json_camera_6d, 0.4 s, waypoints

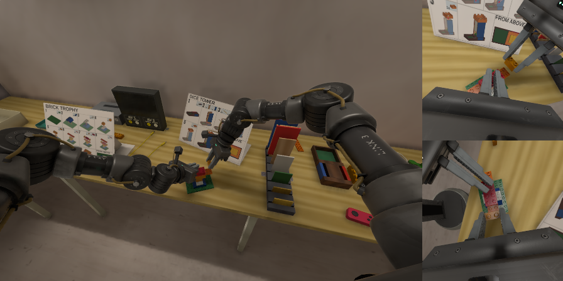R -4 100 730, -42 74 53, -25 -65 72, 30. L -69 112 716, 42 -5 91, 86 34 -38, 6. Base. Camera 699, 0 -74 -67
{"right": {"position": [-0.004, 0.100, 0.730], "rotation": [-0.872, -0.173, -0.459, -0.247, -0.654, 0.715], "gripper": 0.030}, "left": {"position": [-0.069, 0.112, 0.716], "rotation": [0.293, -0.938, -0.184, 0.859, 0.343, -0.381], "gripper": 0.006}, "base": [0.000, 0.000, 0.000]}

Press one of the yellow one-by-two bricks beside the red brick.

{"right": {"position": [-0.004, 0.110, 0.739], "rotation": [-0.876, -0.167, -0.453, -0.246, -0.652, 0.717], "gripper": 0.000}, "left": {"position": [-0.069, 0.124, 0.724], "rotation": [0.288, -0.938, -0.190, 0.863, 0.341, -0.372], "gripper": 0.008}, "base": [0.000, 0.000, 0.000]}
